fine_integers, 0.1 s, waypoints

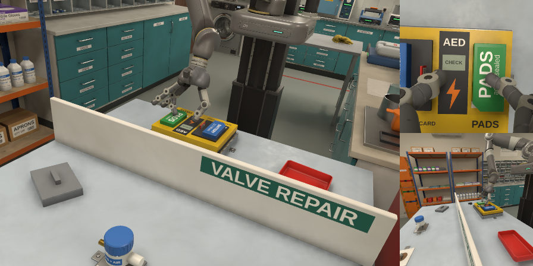R 409 -129 914, 38 -1 -93, -1 -100 1, 60, tips 0 -43 176, 30 119 162, 0 41 178, -30 113 167. Base. Camera 1364 333 1415, -81 -34 -48, -43 89 11
40884,-12895,91427,30730,-200,5995,6045,0,-4311,17581,3034,11865,16223,0,4064,17761,-3034,11280,16681,0,0,0

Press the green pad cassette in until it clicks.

40884,-12895,89827,30772,-164,5948,6202,0,-4337,17587,3034,12393,15715,0,4080,17826,-3034,12004,16066,88,0,0
